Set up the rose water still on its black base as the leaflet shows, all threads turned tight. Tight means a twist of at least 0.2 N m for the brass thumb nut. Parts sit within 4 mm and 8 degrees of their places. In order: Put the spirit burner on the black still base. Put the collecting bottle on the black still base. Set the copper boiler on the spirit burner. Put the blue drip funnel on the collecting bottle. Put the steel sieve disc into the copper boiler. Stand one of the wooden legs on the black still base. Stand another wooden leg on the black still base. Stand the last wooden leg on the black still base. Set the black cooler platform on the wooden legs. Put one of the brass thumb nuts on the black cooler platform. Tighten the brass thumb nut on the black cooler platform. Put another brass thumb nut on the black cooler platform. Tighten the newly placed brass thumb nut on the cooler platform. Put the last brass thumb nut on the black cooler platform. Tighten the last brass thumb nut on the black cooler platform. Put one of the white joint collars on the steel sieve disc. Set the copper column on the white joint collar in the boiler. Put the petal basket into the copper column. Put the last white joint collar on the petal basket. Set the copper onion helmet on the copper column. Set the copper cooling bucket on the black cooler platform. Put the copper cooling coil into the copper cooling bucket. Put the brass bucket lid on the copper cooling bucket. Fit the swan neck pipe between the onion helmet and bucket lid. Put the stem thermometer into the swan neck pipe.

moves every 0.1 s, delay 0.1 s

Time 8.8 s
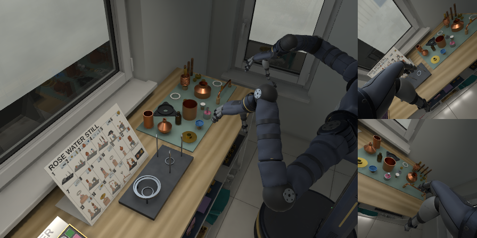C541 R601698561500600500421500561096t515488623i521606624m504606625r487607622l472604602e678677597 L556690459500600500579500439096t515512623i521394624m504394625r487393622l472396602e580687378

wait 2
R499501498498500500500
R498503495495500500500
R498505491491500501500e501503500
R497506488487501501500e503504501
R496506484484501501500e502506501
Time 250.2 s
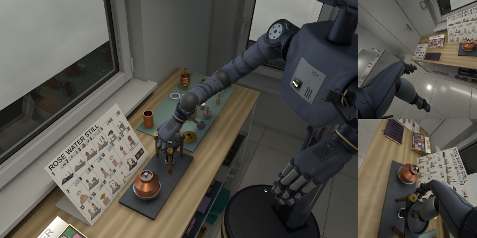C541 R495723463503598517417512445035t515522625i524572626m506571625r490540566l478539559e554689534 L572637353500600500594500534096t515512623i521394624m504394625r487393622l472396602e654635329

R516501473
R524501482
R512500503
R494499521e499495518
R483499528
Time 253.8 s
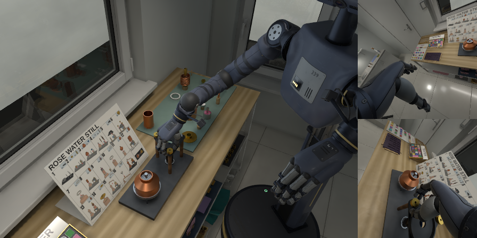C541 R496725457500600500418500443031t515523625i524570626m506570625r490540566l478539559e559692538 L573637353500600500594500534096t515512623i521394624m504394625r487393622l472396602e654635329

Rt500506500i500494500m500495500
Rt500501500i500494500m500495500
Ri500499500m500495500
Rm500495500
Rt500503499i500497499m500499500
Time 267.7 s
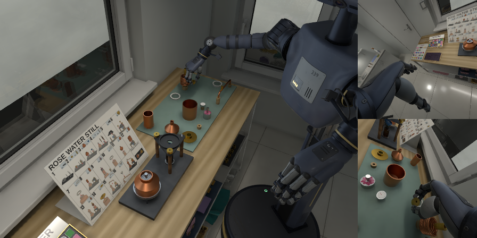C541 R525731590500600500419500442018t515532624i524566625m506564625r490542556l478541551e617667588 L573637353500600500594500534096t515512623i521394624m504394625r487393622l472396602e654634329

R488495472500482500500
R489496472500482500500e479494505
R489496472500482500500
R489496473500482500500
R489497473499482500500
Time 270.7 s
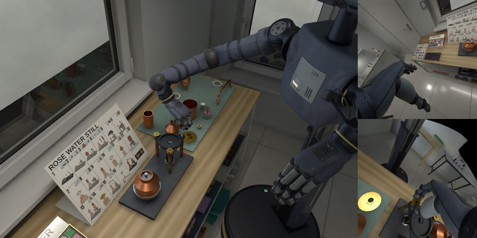C541 R509716483500600500590500456018t515532624i524566625m506564625r490542556l478541551e540670544 L573637352500600500594500534096t515512623i521394624m504394625r487393622l472396602e654634329

hold
R500500501
hold
hold
R500502500
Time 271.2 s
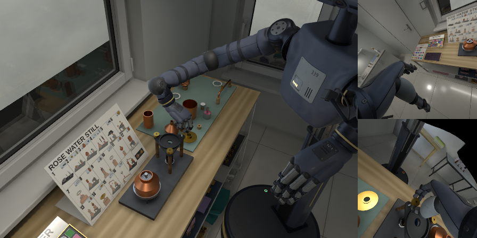C541 R509717482500600500590500457018t515532624i524566625m506564625r490543556l478541551e540671543 L573637353500600500594500534096t515512623i521394624m504394625r487393622l472396602e654634329

R500504500
R500506500
R500506500
R500505500
R500505500
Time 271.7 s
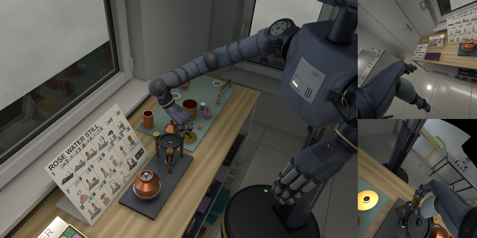C541 R509719482500600500590500457018t515532624i524566625m506564625r490543556l478541551e541672543 L573637353500600500594500534096t515512623i521394624m504394625r487393622l472396602e654634329

R500505500
R500505500
R500504500
R500503500
R500502500
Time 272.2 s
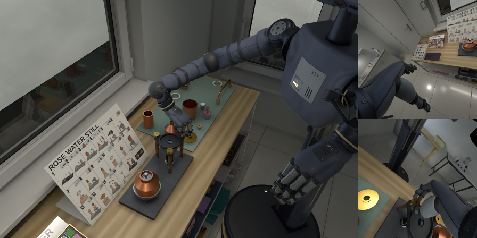C541 R509722482500600500590500457018t515532624i524566625m506564625r490543556l478541551e541672542 L573637353500600500594500534096t515512623i521394624m504394625r487393622l472396602e654634329

R500502500t500511497
R500502500
hold
hold
hold
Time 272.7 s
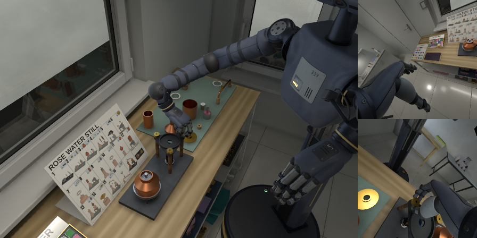C541 R509723482500600500590500457018t515532624i524566625m506564625r490543556l478541551e541673542 L573637353500600500594500534096t515512623i521394624m504394625r487393622l472396602e654634329

R501502500
R501505500500501500500
R500504500500504499500
R500501500500507499500
R500501500500511500500
R500501500500514500500
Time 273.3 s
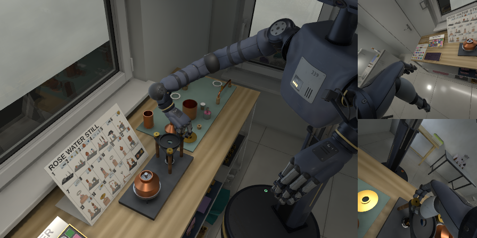C541 R509724482501600500586499450018t514532624i524565625m506563625r490543556l478541551e542674544 L573637353500600500594500534096t515512623i521394624m504394625r487393622l472396602e654634329

R500501500500516500500
R501501500500516500500
R501501500500515500500
R500501500500513500500
R500501500500510500500
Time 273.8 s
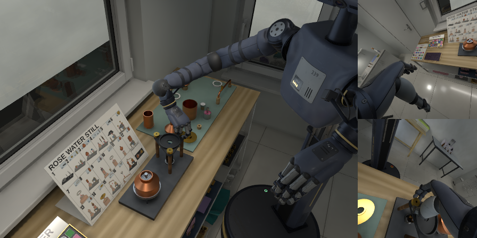C541 R509724482501600500569500427017t513532624i524565625m506563625r490543556l478541551e547675550 L573637353500600500594500534096t515512623i521394624m504394625r487393622l472396602e654634329

R501500500500506500500t504511497m500496499
R500500500500503500500
R500501500
Rt503510498m500497499
Rt503508498i500496499
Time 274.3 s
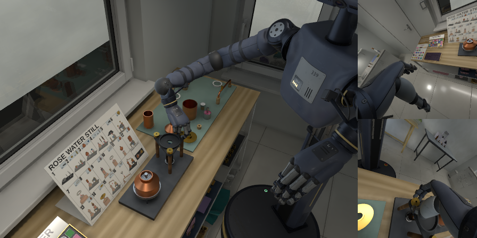C541 R509724482501600500563500422017t514532624i524565625m506563625r490543556l478541551e548675551 L573637353500600500594500534096t515512623i521394624m504394625r487393622l472396602e654634329

Rt502507498m500498499
Rt501503500i500499500m500499500
Rt500499500i499501500m500501500
Rt500498500i499502500m500502500
Rt500497500i500503500m500504500
Rt500496500i500504500m500504500
Rt501493500i500505500m500505500r500499502l500500503
Ri500502500m500504500r500498506l500499503
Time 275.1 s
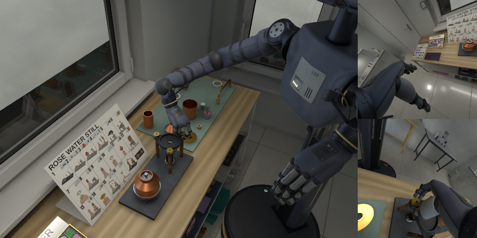C541 R509724482501600500563500422029t514526625i524570625m506569625r490542557l478541552e548675551 L573637353500600500594500534096t515512623i521394624m504394625r487393622l472396602e654634329

Rr500500505l501498506
Rr500500502
Rr500500502l500500503
Rr500500502l500500502
Rr500500502
R501499500500497502500r500500502
